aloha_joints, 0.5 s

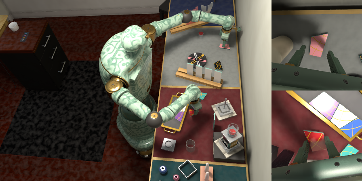R joints 98 24 -94 93 -124 102 -16, 513 -82 81, 1 0 -100, -81 59 0, 42. L joints 90 61 -89 52 120 -98 24, 534 575 47, -1 1 -100, 6 -100 -1, 59. Torso joints 272. Base. Camera 801 -943 1635, -37 46 -81, 89 43 -17
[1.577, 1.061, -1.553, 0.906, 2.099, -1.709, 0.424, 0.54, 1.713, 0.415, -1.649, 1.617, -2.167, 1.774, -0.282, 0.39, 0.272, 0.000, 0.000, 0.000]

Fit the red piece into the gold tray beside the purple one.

[1.578, 1.061, -1.553, 0.906, 2.099, -1.708, 0.425, 0.54, 1.646, 0.557, -1.534, 1.799, -2.283, 1.908, 0.595, 0.33, 0.272, 0.000, 0.000, 0.000]
